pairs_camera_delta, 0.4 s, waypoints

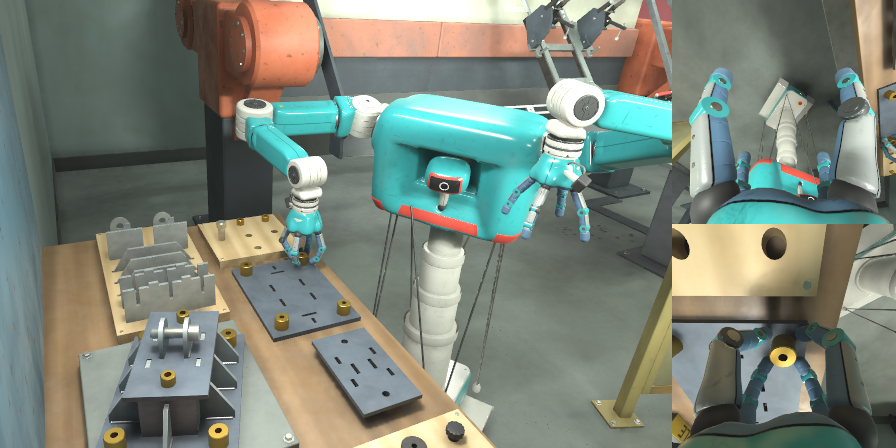R -81 79 1251, -8 90 43, 95 20 -24, 39, tips 0 -26 123, 26 0 123, 0 26 123, -26 0 123. L 374 -4 946, -7 90 42, -68 27 -68, 126, tips 0 73 123, 73 0 123, 0 -73 123, -73 0 123. Base. Camera 616, 7 -90 -43

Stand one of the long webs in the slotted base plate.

R: position x=-5 y=-21 z=-15 grip=+1 thumb thumb_x=+0 thumb_y=+0 thumb_z=+0 index index_x=+1 index_y=+0 index_z=+0 middle middle_x=+0 middle_y=+0 middle_z=+0 ring ring_x=-1 ring_y=+0 ring_z=+0 | L: position x=+0 y=+0 z=+0 | base forward=+0 left=+0 turn_left=+0.0
